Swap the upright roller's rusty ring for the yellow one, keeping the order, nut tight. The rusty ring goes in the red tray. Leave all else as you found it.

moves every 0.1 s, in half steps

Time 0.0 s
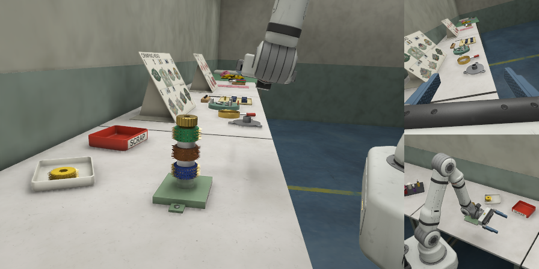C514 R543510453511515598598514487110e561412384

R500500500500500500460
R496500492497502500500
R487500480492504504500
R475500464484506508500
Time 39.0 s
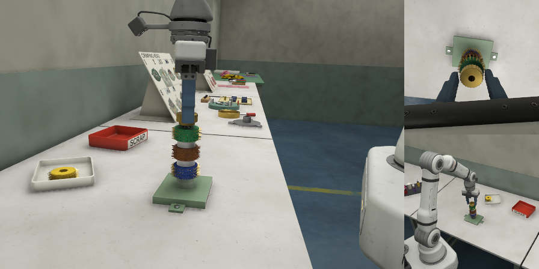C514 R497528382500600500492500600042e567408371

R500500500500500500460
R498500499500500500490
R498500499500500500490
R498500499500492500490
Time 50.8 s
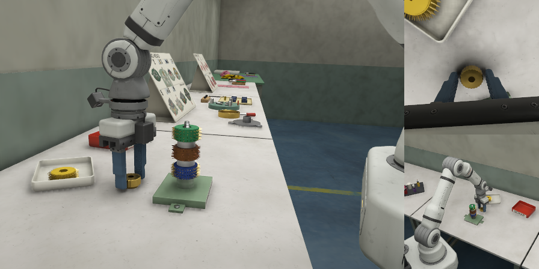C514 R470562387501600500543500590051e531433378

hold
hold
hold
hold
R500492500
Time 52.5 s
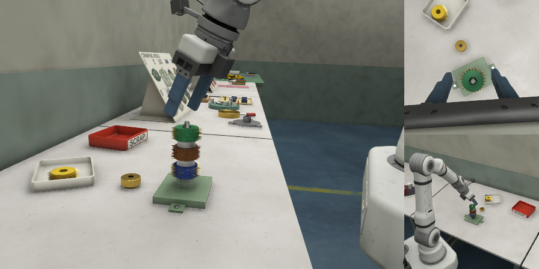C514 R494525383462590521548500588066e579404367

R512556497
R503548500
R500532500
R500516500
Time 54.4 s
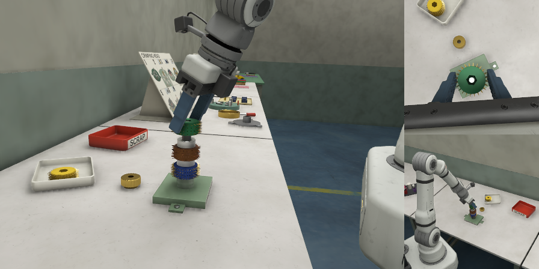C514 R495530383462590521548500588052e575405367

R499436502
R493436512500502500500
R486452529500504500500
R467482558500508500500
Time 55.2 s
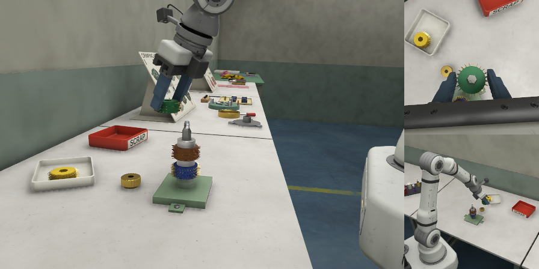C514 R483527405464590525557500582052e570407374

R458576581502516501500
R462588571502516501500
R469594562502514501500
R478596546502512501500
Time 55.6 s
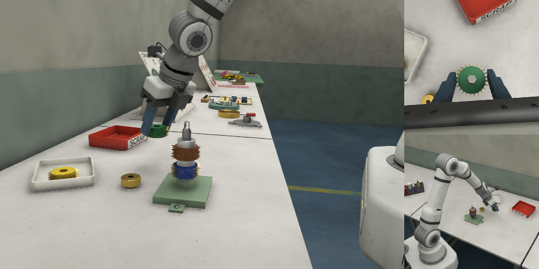C514 R476545419467590529565500576052e552417383

R485592531502510501500
R492576514500508500500
R495556504
R500534500
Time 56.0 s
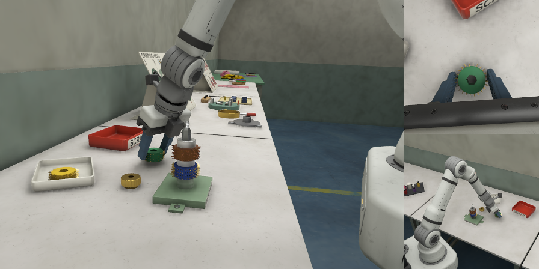C514 R475560422469590530569500573052e540427388

R500520500
hold
hold
hold
R501502498502500501512
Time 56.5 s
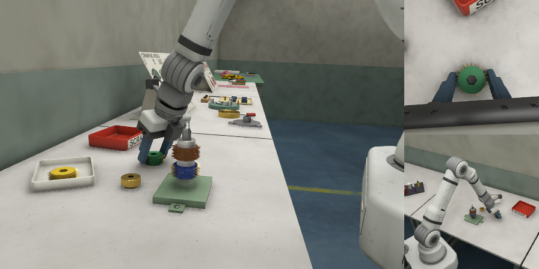C514 R475561422468590530568500573052e539428389

hold
R500502500500500500500
hold
R500492500
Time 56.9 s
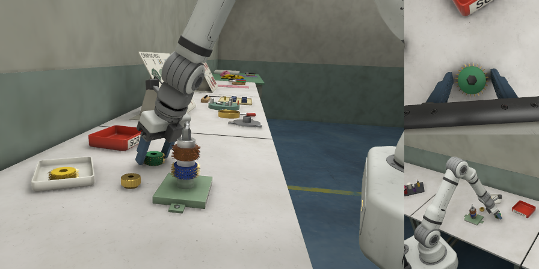C514 R475561422468590530569500573064e539428389

R501478498
R502458497
R504436495500498500500
R509420484500494500500
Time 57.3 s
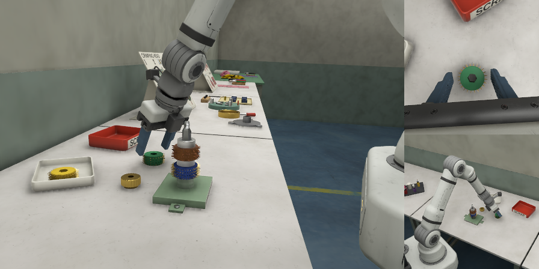C514 R475554422468590530568500573064e544424387

R515410469500490500500
R526410452500486500500
R532416437498486499500
R539426424498484499500
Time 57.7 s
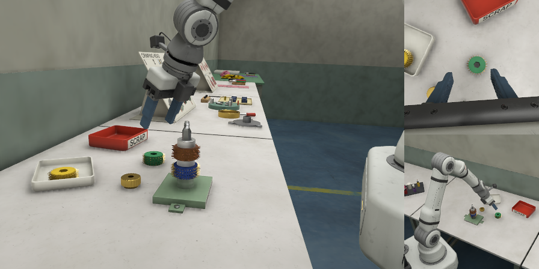C514 R479536413465590527562500578064e558413379

R543436418500484500500
R547448413500484500500
R549458407501486498500
R548474409500488497500
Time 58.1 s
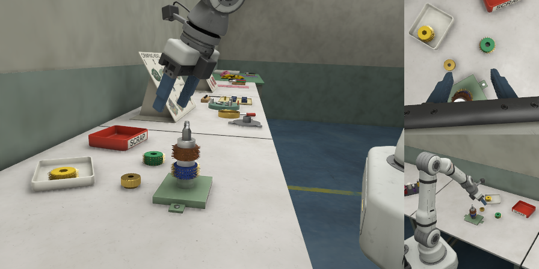C514 R488524395463590524553500585064e575405371

R545492416498488499500
R532520439
R515550469500496500500
R504566491
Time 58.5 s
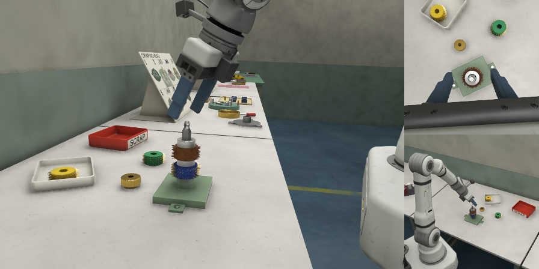C514 R495527383462590522549499587064e579404367

R500564497
R500546500
R501530498
R500516500
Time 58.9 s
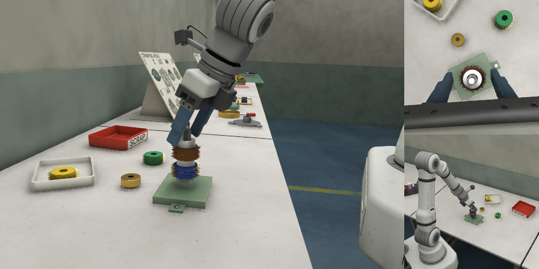C514 R495537382462590522548499588064e569407367

hold
hold
hold
R502500501500500500460
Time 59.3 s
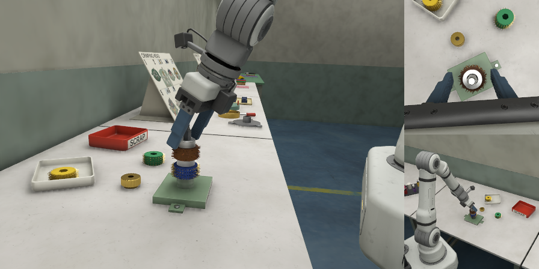C514 R495538382462590522548499588064e569407367

R502500501500500500460
R500500500500500500460
R500498500500500500460
R500498500500500500460
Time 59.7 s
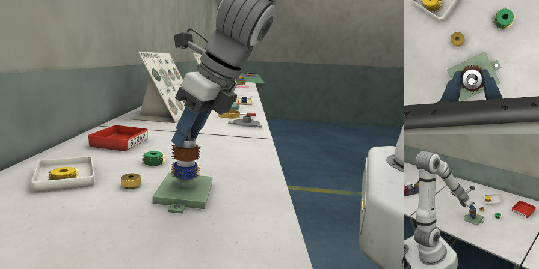C514 R495538382462590522548499588032e569407367

R500500500500500500466
hold
hold
R500492500
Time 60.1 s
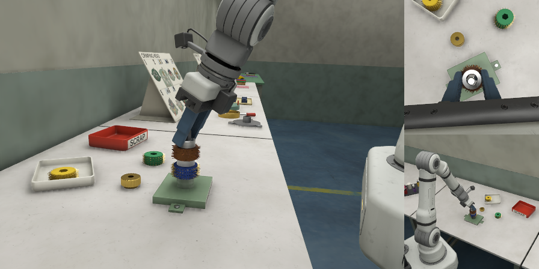C514 R495538382462590522548499588031e569407367

R500480500
R500462500
R500444500
R500434500
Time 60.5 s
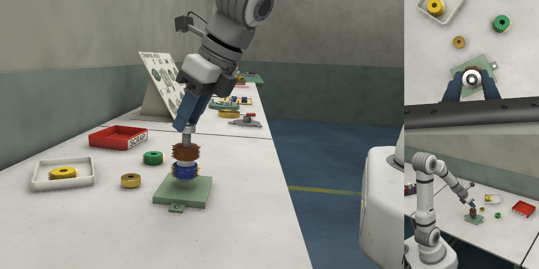C514 R495529383462590522548499588031e575405367

R502430501
R500444517500502500500
R497464545500506500500
R491490576500510500500
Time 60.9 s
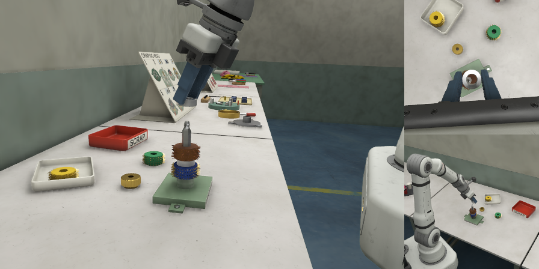C514 R495519388462590522551500586031e584403367

R490514597500514500500
R491532606500518500500
R491542606500520500500
R492550601502520501500
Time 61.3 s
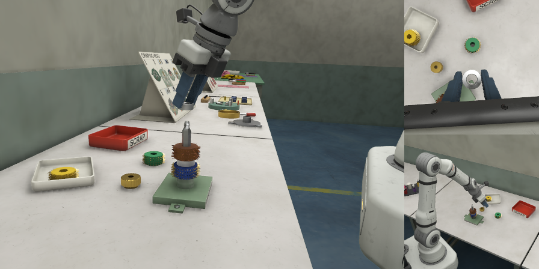C514 R493526409465590526561500579031e576405374

R492558598502520501500
R493566590502520501500
R494572582501520498500
R493576570501518498500
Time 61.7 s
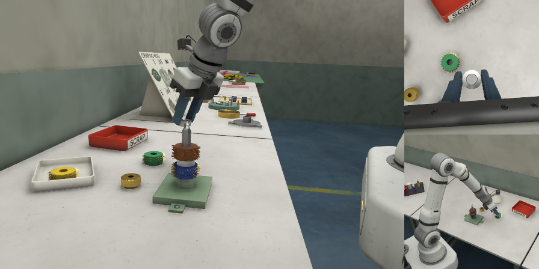C514 R492540427470590531571500570031e563411384

R494576555502516501500
R497572538502514501500
R498568523502510501500
R498560513500508500500
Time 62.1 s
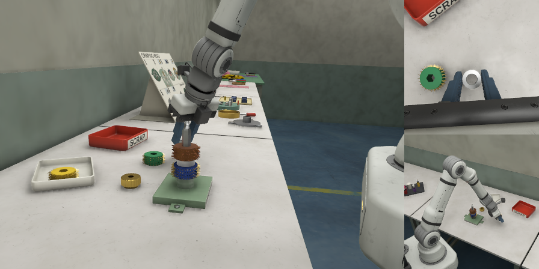C514 R491555434472590534577499564031e551420392

R498550506
R500534503
R501522498
R501512498
